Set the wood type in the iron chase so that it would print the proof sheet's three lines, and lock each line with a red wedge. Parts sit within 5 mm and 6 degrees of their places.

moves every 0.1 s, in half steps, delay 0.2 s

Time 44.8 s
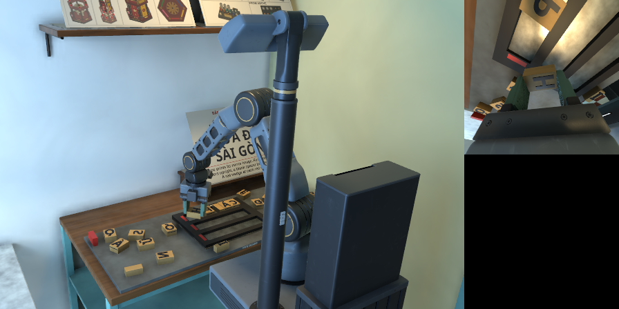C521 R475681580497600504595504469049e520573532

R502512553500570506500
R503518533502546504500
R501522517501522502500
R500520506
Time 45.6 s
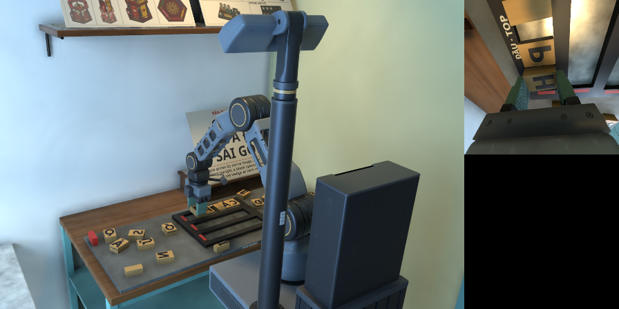C521 R475687594496600506557507418049e517580543

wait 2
R500502500
R500504500500502500500
R500506500
R501506497498502501500
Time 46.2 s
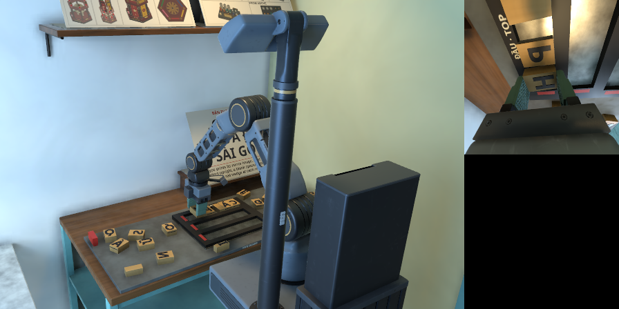C521 R475688594496600506557507418049e517581543

R504506498497502499500
R503508501494500496500
R501510502493500494500
R503510503494500496500
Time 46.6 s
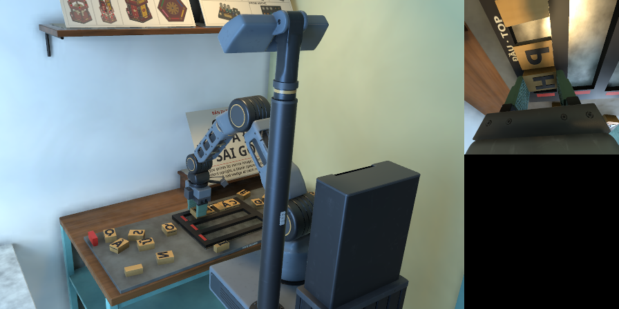C521 R475689594497600504556505417049e516582544

R507506506494500496500
R507502508
R507500506
R509500505
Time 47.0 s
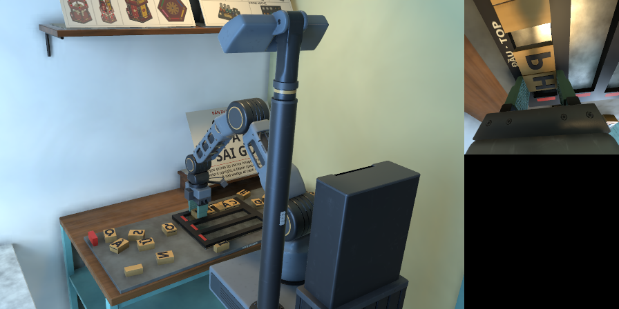C521 R476691595500600500556500417049e515583546

R511500506
R511500506
R509500507
R509500507
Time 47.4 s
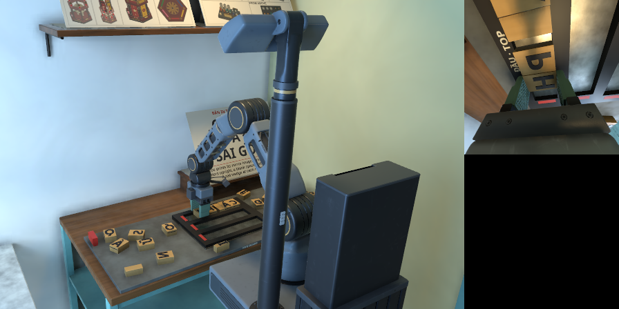C521 R478691596500600500556500417049e516584547

R509500505
R506502504
R503504503
R503502503
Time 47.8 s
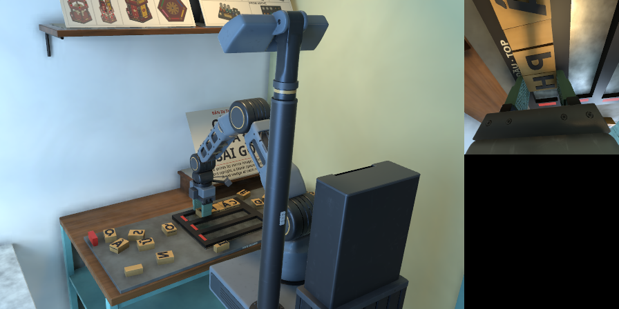C521 R480691598500600500556500417049e517584547

hold
hold
R500502500500500500511
hold
hold
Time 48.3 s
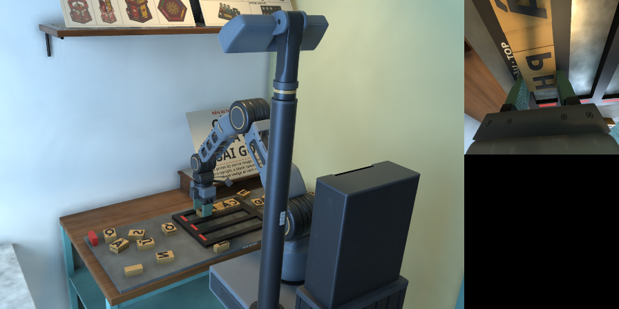C521 R480691598500600499556500417049e517584548

hold
hold
hold
R500498500
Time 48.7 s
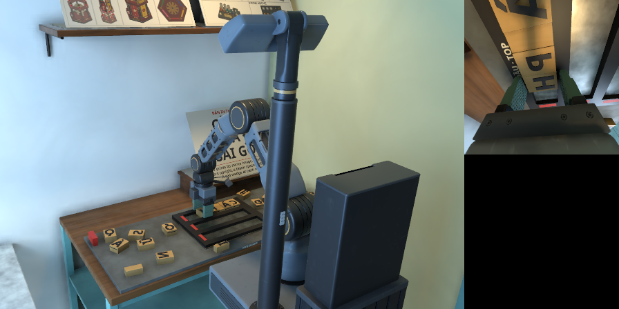C521 R480691598500600499556500417060e517584548

R500488500
R501476502
R504472505500494500500
R511474511500486500500
R527482530500462500500
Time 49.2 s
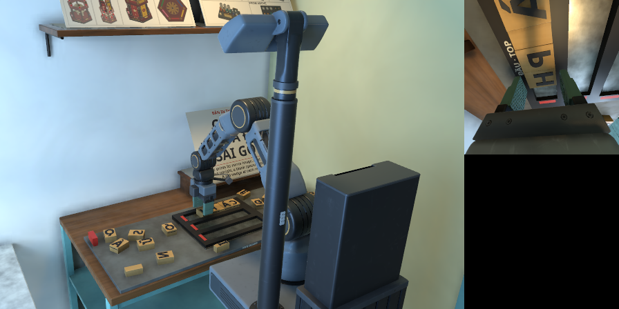C521 R481687598500600499558500418060e518582546

R547488552500436500500
R565494569500414500500
R574496580500400500500
R578498585500392500500
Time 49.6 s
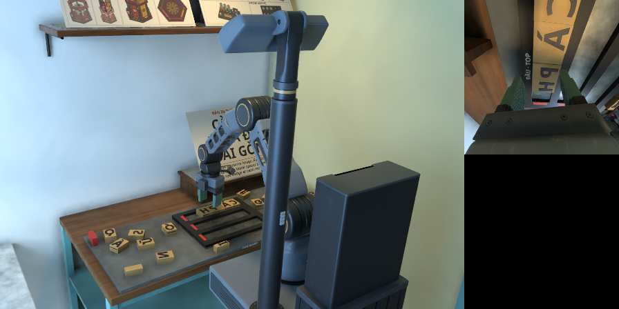C521 R490684608499600500587500451060e523583550

R579498587502390499500
R578502585502390499500
R575504584501394497500
R568508576501406497500
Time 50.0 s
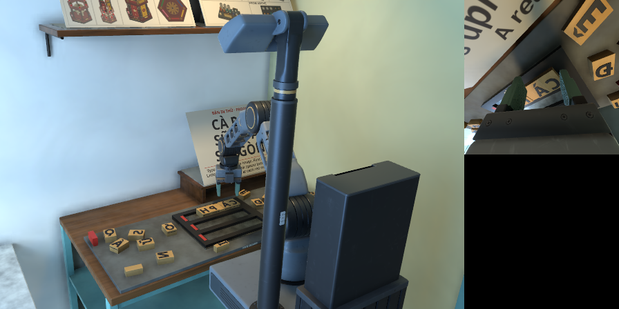C521 R505684625499600500598501520060e528587557

R557508561500422500500
R537506539500446500500
R517504519502472499500
R505502507
